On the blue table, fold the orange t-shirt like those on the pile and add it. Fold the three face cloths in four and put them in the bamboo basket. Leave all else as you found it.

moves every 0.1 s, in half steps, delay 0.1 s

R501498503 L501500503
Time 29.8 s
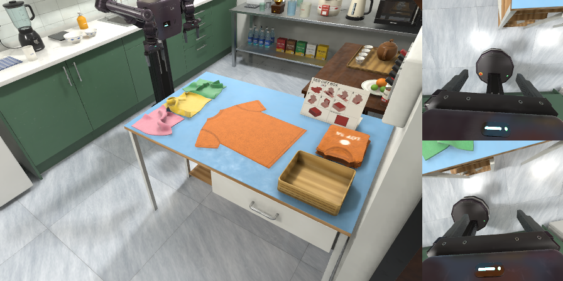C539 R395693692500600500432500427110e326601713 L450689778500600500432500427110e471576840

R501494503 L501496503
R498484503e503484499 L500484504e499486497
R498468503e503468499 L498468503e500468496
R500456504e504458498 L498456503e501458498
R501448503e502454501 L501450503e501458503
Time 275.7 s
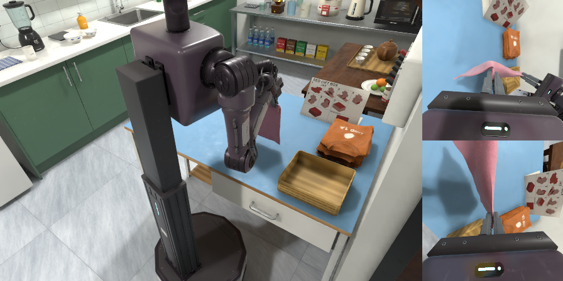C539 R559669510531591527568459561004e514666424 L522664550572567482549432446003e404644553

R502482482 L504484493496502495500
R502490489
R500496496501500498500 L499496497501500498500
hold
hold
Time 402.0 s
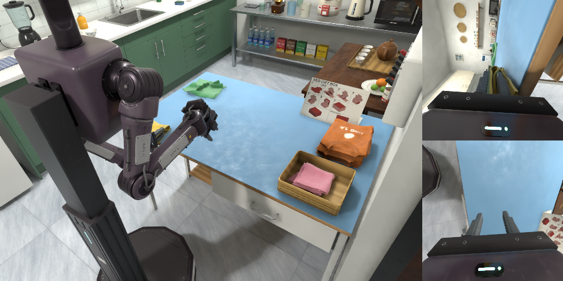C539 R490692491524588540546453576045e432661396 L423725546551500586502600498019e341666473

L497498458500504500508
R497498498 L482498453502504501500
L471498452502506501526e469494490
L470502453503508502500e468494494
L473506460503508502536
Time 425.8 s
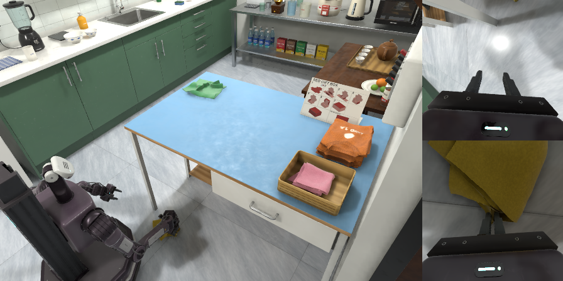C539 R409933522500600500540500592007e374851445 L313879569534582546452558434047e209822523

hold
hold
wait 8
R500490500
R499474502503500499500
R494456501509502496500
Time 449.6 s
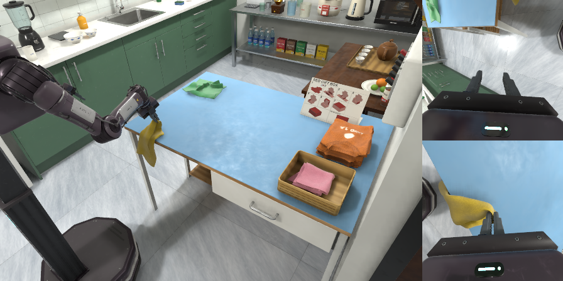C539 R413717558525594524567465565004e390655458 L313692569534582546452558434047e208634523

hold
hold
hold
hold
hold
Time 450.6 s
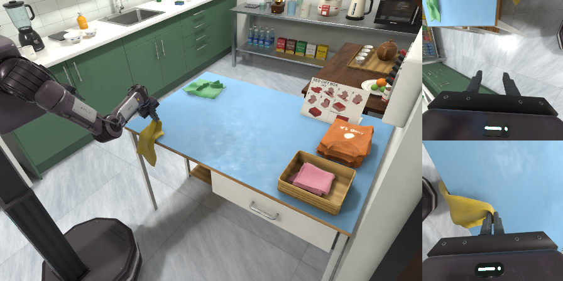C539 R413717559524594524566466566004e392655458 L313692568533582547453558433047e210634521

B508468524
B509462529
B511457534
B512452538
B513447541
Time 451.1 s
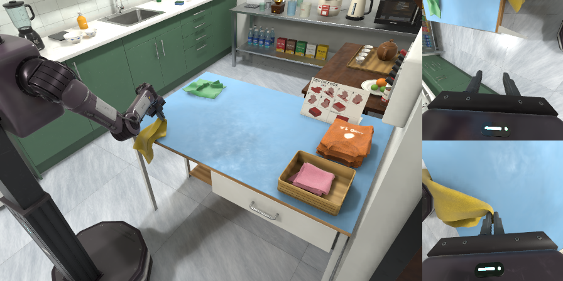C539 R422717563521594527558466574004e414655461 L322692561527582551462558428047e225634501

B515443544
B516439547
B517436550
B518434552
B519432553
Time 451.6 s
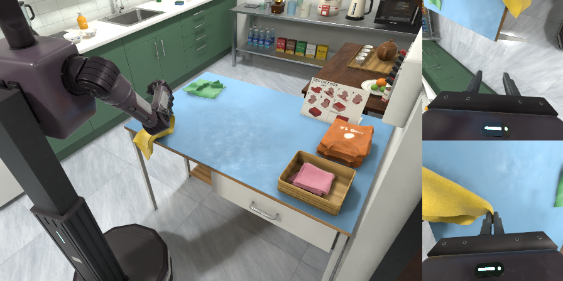C539 R433717572516594531544466583004e444655470 L335692551518582555475558422047e251634474

B518432553
B518432554
B519432553
B518434552
B517436550
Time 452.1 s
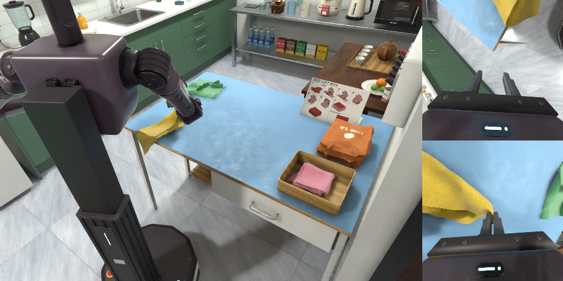C539 R443717584509594533526466590004e474655487 L351692544506582557492558419047e284634451

B516438548
B516442545
B514447542
B513451539
B511456534
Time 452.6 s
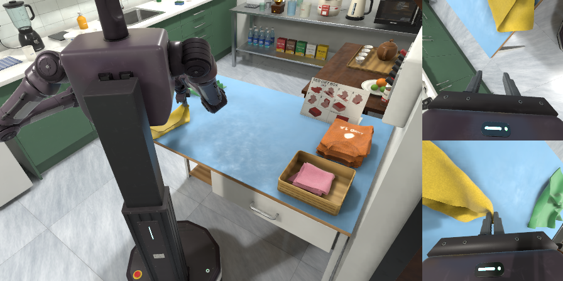C539 R449717596503594534510466593004e496655505 L366692541496582557506558418047e315634438

B509462529
B507468525
B506475520
B504482514
B503489509
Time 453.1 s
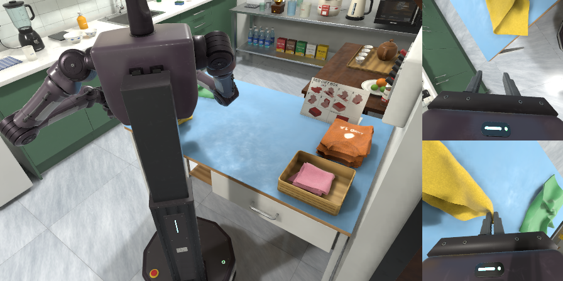C539 R452717602500594534502466594004e505655514 L373692540491582557512558419047e330634433

hold
hold
hold
hold
hold
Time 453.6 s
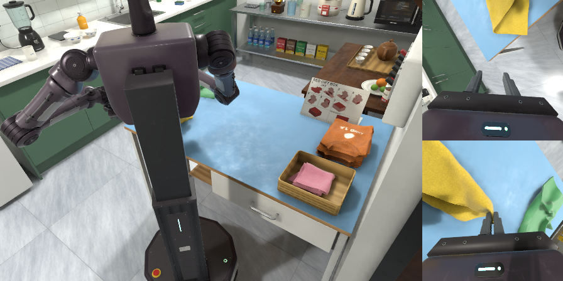C539 R451717603500594534501466594004e507655516 L373692540491582557513558419047e333634433

hold
hold
hold
hold
hold
Le525522487
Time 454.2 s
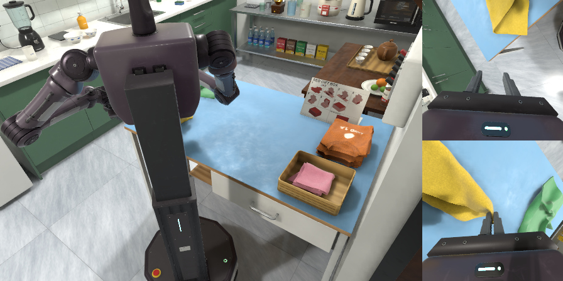C539 R451717603500594534501466594004e507655516 L373692540491582557513558419047e333634433

Le547540473
Le557544469
Le559542473
Le562540475
Le565536479
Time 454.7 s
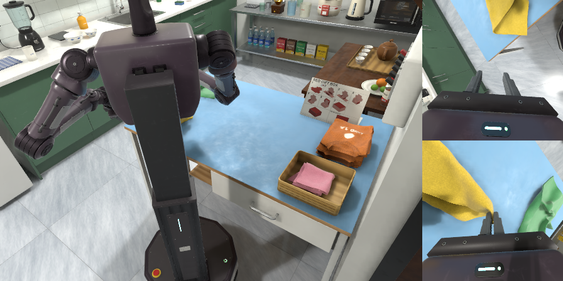C539 R451717603500594534501466594004e507655516 L374692540491582557513557419047e347644425

Le565532482
L503498499e563530485
R503500499497500501500 L511498505498496499500e549530504
R501500498496500500500 L524500510495492497500
R501500498493502500500 L536502518491486495500
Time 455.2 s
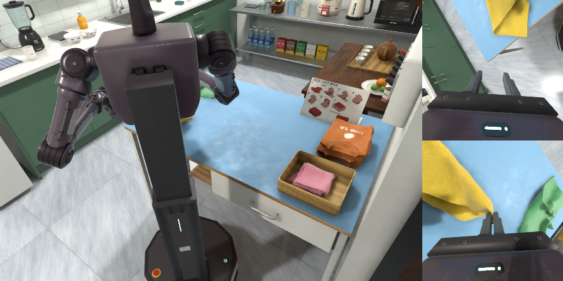C539 R451717603500594533502467594004e507655517 L375692540491583556515556419047e360650422

R503500499490504501500 L546504524486482492500
R503500499488504500500 L554506526485480491500
R503500499488502500500 L560510528485478491500
R503500499486504500500 L559514527482476491500
R501502498486504500500 L558514529483476489500
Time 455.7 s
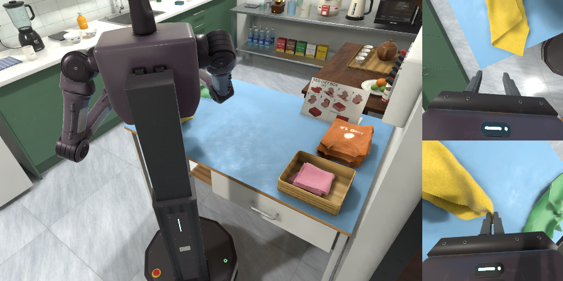C539 R452717603501598522505478597004e500653519 L390695549488591540537541417047e366661443

R501502498486504500500 L558516529483478489500
R501500498487504502500 L557518526483478489500
R502500497488504500500 L555520525483478489500
R500502496488502500500 L552524525483476489500
R502502497490502501500 L549528523485476491500
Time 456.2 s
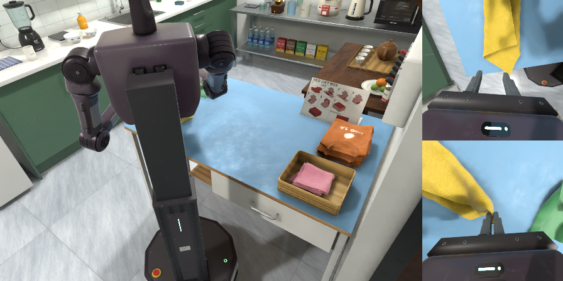C539 R452718603501599510508490599004e494650523 L405701557491597522558523422047e379666462

R501502498494502501500 L547534522485478491500
R501500498496502500500 L547542522483478489500
R501500498496502500500 L547548522483476489500
R501502498496502500500 L540546520487480490500
R501502498496502500500 L531538514491484492500
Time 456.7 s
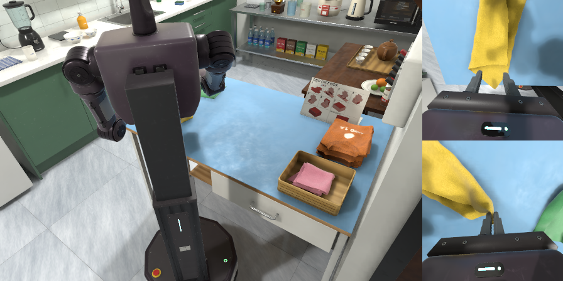C539 R452719604501600505510495599004e492648525 L418713563497600505575506434047e391665474

L523530509491488495500
R499498497499500502500 L513520506493492496500
R499498497499500502500 L506510501
L503502499501498498500
hold
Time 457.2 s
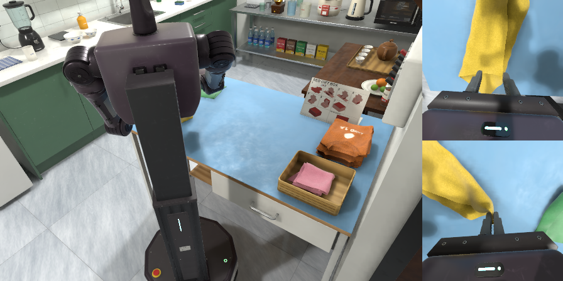C539 R452720604500600504511496599004e491647526 L422718565500600500580500439047e395664478

hold
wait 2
R500498496 L498498499
R499498494 L496498500
hold
hold
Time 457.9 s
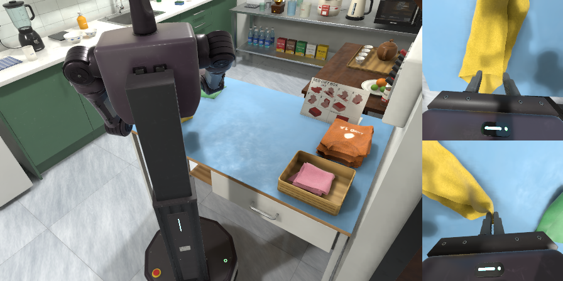C539 R452720604500600504510496599004e491647526 L421718565500600500580500440047e395664478

L499498497
hold
L499502497500498500500
L499512497500496500500
L499524497500494500500
L498532499499494502500
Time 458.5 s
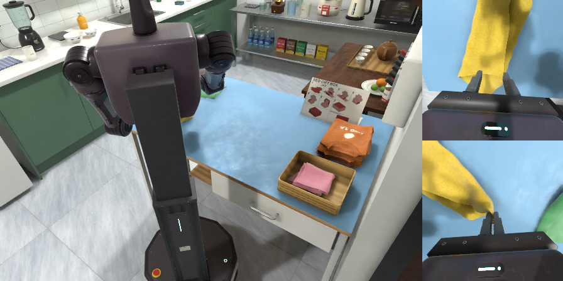C539 R452720604500600504510496599004e491647526 L421721565500600500581500442047e395664478

L498536499500494500500
L499536497
L502532497
L501524498502500501500
L499514497
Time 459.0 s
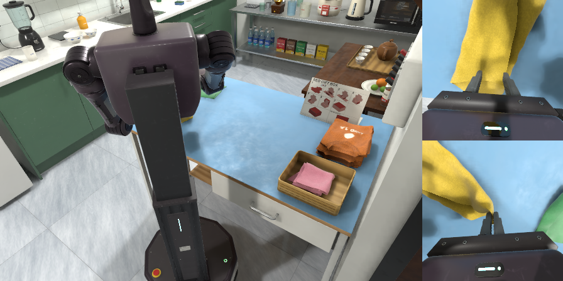C539 R452720604500600504510496599004e491647526 L421730565500600500583500444047e395664479

L498506499
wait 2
L499498497
L499500497
L499502497
L499502497
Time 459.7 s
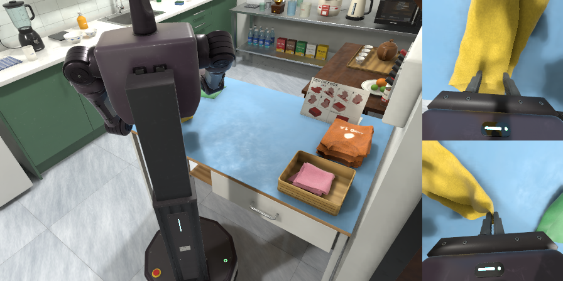C539 R452720604500600504510496599004e491647526 L421731565500600500583500444047e395664479

L499500497500500500493
L498500499
L498500499500500500487
L497500501
L496500500500500500488
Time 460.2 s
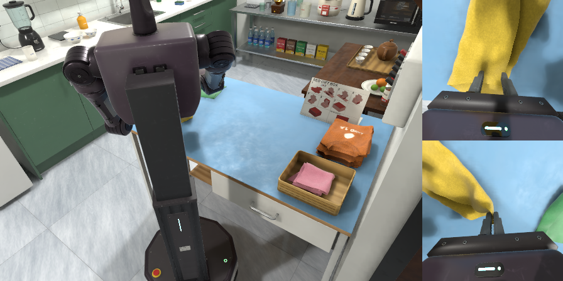C539 R452720604500600504510496599004e491647526 L421731566500600500583500444034e395663479

hold
L497500501500500500490
L496502500500500500490
L496502500500500500494
L496504500
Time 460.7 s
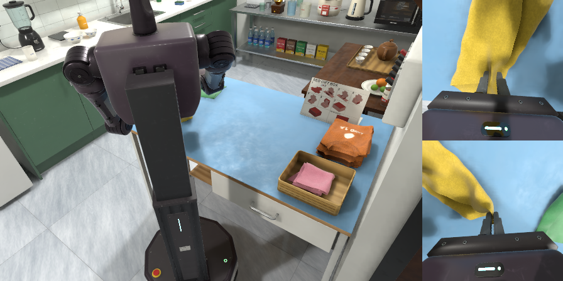C539 R452720604500600504510496599004e491647526 L420732566500600500583500444012e395663479

L497504501500500500495
L497502501
hold
L496504500
hold
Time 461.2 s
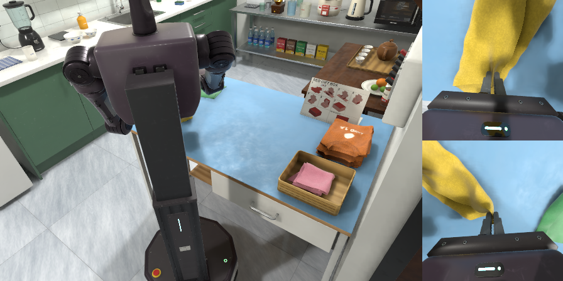C539 R452720604500600504510496599004e491647526 L419732566500600500583500444006e395663480

hold
hold
hold
L498504499
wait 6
Re491506492
Re487514483
Re487512483 L498504499502500501500
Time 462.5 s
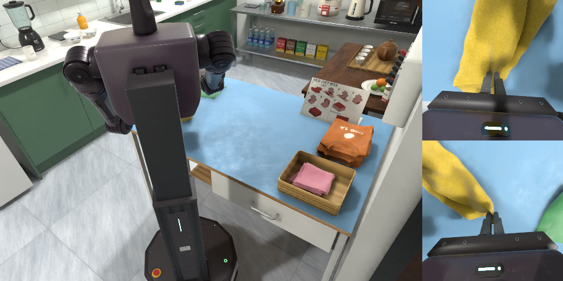C539 R452720604500600503510497599004e490649524 L419732567500600499583500444006e395663480

Re488508485
Re487506487
Re486506489
hold
R499496497e488500497 L498496496
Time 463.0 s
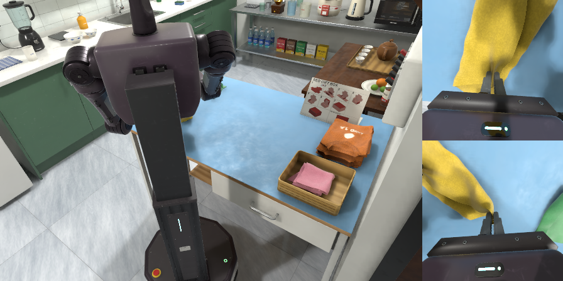C539 R452720603500600503511497599004e487652519 L419732567500600500583500444006e395663480

R501492498 L498486496
R500482496501498498500 L497470498502504501500
R501470491506496499500 L498454496505510503500
R503460483509496501500 L497444493509516505500
R505450473509494501500 L493438489510520506500
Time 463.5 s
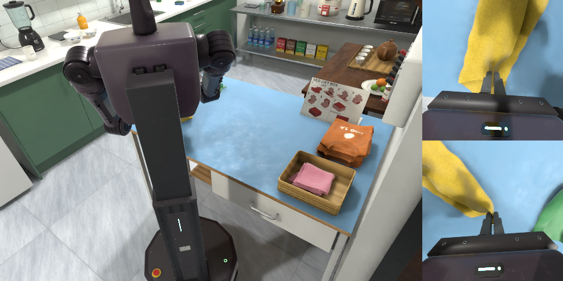C539 R452715603500600506509494599004e488655514 L418724566498600503580503440006e393664477

R507440466512492500500 L490436486512522507500
R507438462512492500500 L488438485512524507500
R506440459510492499500 L486438484510522506500
R505444461510494499500 L488440485509522508500
R507448462512494500500 L487442487509522508500
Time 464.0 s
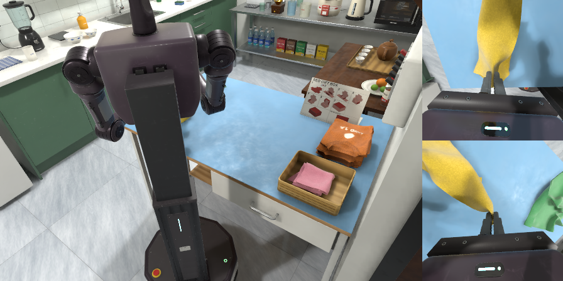C539 R454699593499599517502483599004e493662502 L415707563494599514565515425006e385665471

R507450462512492500500 L487442487510522506500
R506450459510492499500 L486442484510522506500
R507452458510492499500 L486442484510520506500
R507452458511494502500 L486442484510520506500
R508454456511494502500 L484444483510520506500
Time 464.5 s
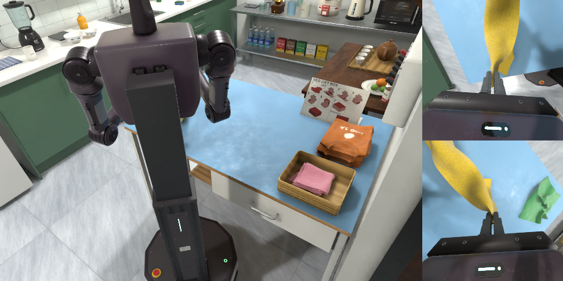C539 R455686583498596527496473596004e498665492 L412691560491596526547527416006e381666466

R508454453510492499500 L484444483510520506500
R508456453510492499500 L484446483510522506500
R509456451512494500500 L485446482509522508500
R510458450512494500500e535502470 L484446481511520509500
R509462451512494500500 L485452482510518506500
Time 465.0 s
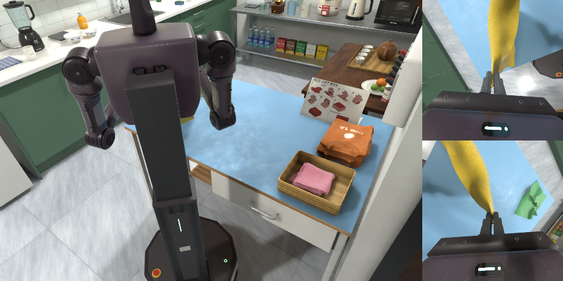C539 R458673570495593537490463592004e505666483 L407676555492593537527538411006e380666461

R507468458509494501500 L486460484509516505500
R506476468506494499500 L488468488507512504500
R502484478504496500500 L493478493505508503500
R501490487 L496488495502506501500
R503496492
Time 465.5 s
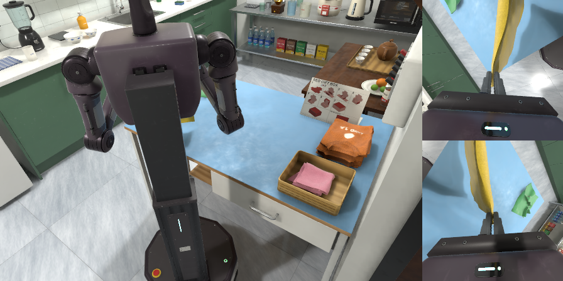C539 R459666561493590543486457589004e509666478 L404667552493590544515544412006e382666457

R502498497501500498500
hold
hold
L499498497
hold
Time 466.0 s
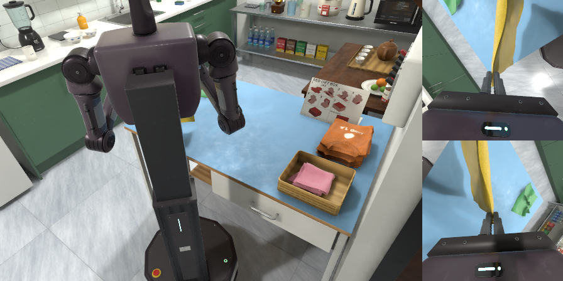C539 R459666561494590543486457589004e510666478 L404667552493590544514544411006e382666457

hold
hold
hold
hold
hold
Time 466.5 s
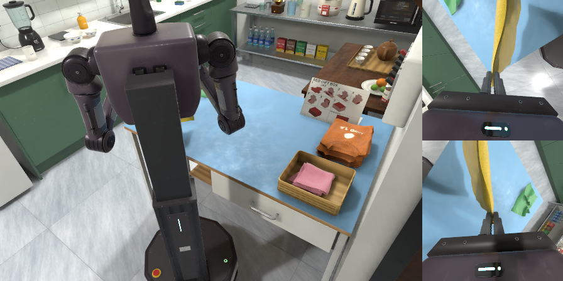C539 R459666561494590543486457589004e510666478 L404667552493590544514544411006e382666457

hold
hold
hold
hold
hold
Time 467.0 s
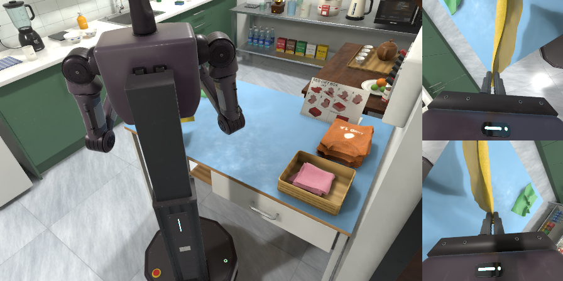C539 R459666561494590543486457589004e510666478 L404667552493590544514544411006e382666457

hold
hold
hold
hold
hold
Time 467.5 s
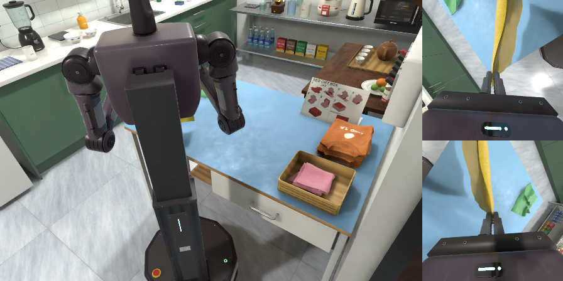C539 R459666561494590543486457589004e510666478 L404667552493590544514544411006e382666457

hold
hold
hold
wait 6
B500502498
B499507495
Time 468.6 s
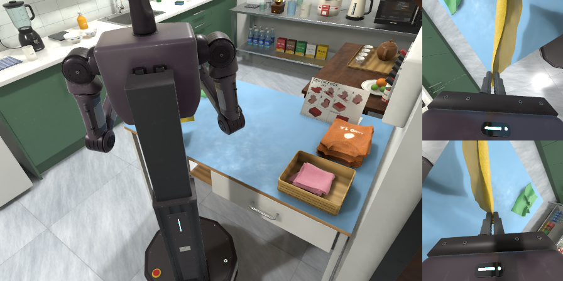C539 R459666561494590543486457589004e510666478 L404667552493590544514544411006e382666457

B498514489
B498520484
B497527479
B496534474
B496539468
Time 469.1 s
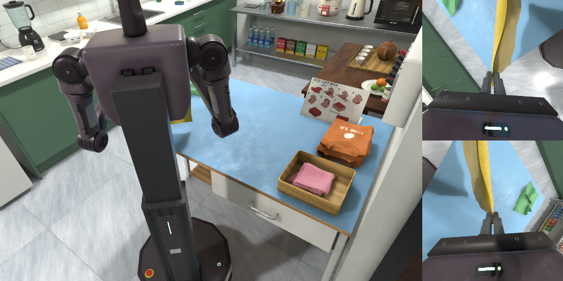C539 R455666556497590543492457590004e499666471 L399667552496590544508544411006e370666458

B496544464
R498498499502500501500 B495549461
B495554458
B495557454
B495560452
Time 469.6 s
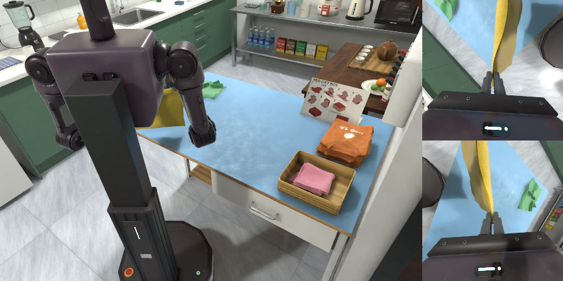C539 R444666548503590544506456590004e475666456 L388667552503590544494544410006e346666464

R498500499 B495563450
B495565448
B495566447
B495566448
B495566448
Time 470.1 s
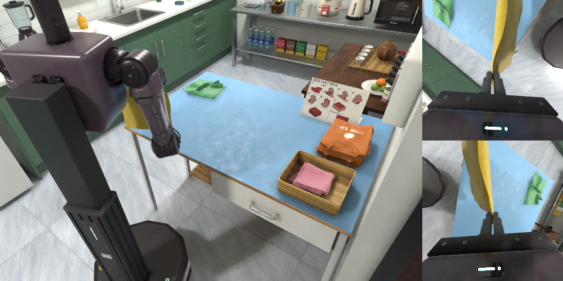C539 R428666540512590542523456587004e440666444 L374667555512590543477544413006e315666478

B494565448
B494563450
B495560452
B496557454
B496554457
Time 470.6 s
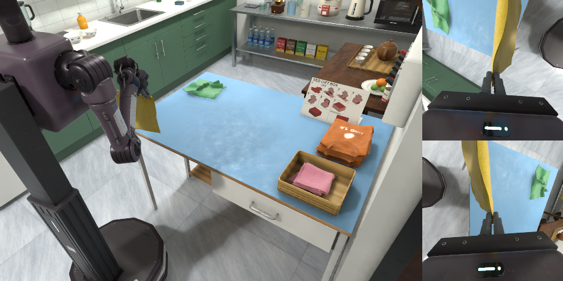C539 R411666536519590539539456581004e406666439 L361667560520590539461544419006e289666496

B495549461
B495544464
B496539469
B497534473
B497527478
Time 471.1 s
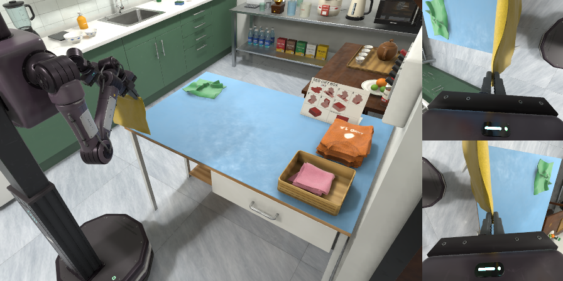C539 R400666535525590537550456575004e381666439 L353667566525590537450544425006e273666511

B497521483
B498514489
B499507494
hold
hold
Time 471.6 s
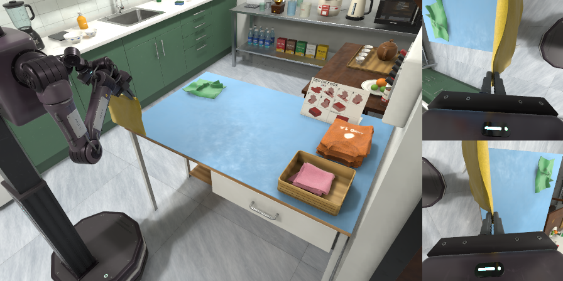C539 R397666535526590535552456573004e374666440 L352667567526590536448544427006e269666516

hold
hold
hold
hold
hold
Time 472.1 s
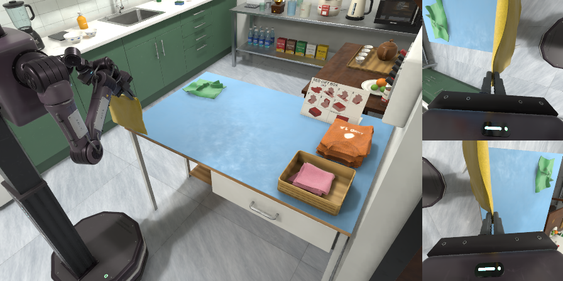C539 R397666534526590536552456573004e375666440 L352667567526590536448544427006e269666515

hold
hold
hold
hold
hold
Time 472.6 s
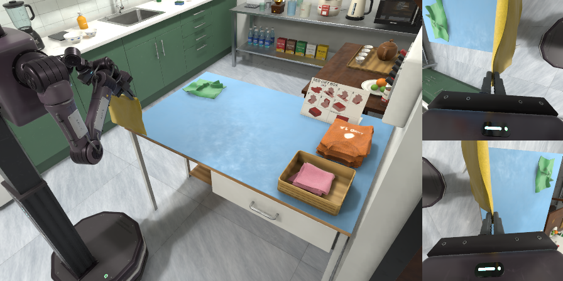C539 R397666534526590536552456573004e374666440 L352667567526590536448544427006e269666515

hold
hold
hold
hold
hold
R499510497 L499508497
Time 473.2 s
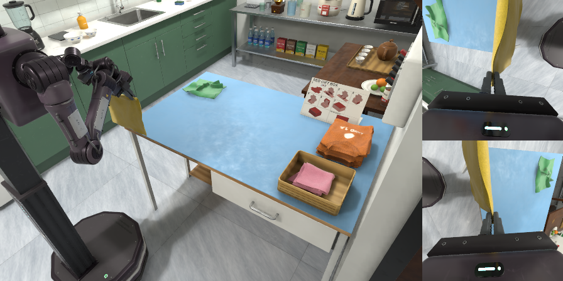C539 R397666534526590536552456573004e374666440 L352667567526590536448544427006e269666515

R499522497499500502500 L500518496499500502500
R499532497 L500530496498500503500
R500540496497502501500 L502538497496500502500
R502550497496502502500 L501546498
R503550502 L502550501497500501500
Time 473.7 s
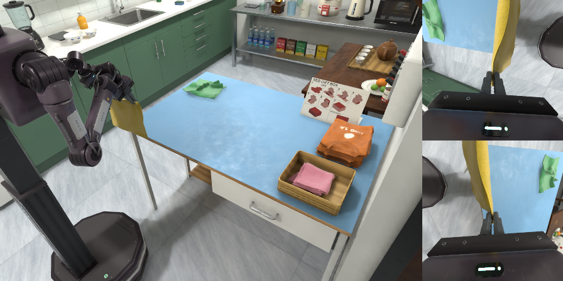C539 R397675534525591534553458574004e375665435 L353675567525591534447542426006e265666516

R509546512499500502500 L509548512496500502500
R516542524497500501500 L518540525
R524536534498500503500 L525534532
R527530536 L526532535499500502500
R524528534 L526528535
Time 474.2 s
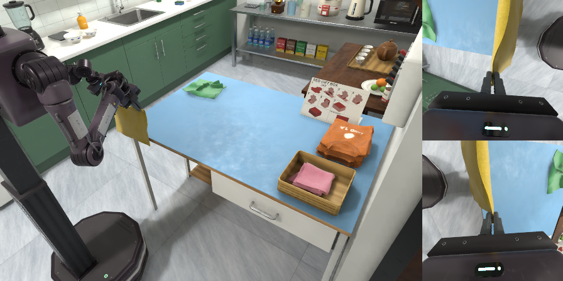C539 R402687540523592532554461575004e376666439 L357687573523592532446539425006e268666520

R524526534498502499500 L526526535500502500500
R524526534 L524526534500502500500
R524526534499502502500 L525526536497502501500
R524526534 L525526536
R526526535 L527526536
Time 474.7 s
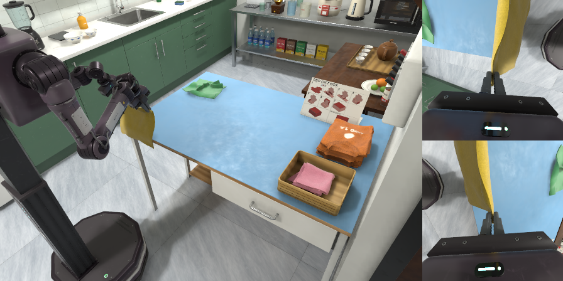C539 R409695550522593530555462574004e380665448 L364695583522593530445537425006e277665525

R526526535 L525526536
R524526534 L525526536
R522526533501502498500 L526526535503502499500
R524526534 L526528535
R525528532503502499500 L523530535502502497500
